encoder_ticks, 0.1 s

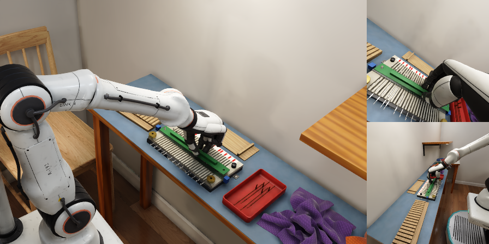R joints 1 -16 136 -1 20 -13, 530 21 58, 9 -2 -100, 99 5 9, 6, tips 21 52 176, 33 79 178, 9 80 177, -14 60 80, -31 60 73. Torso joints 339. Base. Camera -182 -648 936, 53 57 -62, 77 -63 8
2054,1868,3598,2040,2277,1904,6,21,52,176,33,79,178,9,80,177,-14,60,80,-31,60,73,339,0,0,2048

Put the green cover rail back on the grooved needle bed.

2062,1876,3597,2081,2275,1864,0,24,76,167,31,68,173,8,70,172,-14,60,79,-31,60,73,339,0,0,2048
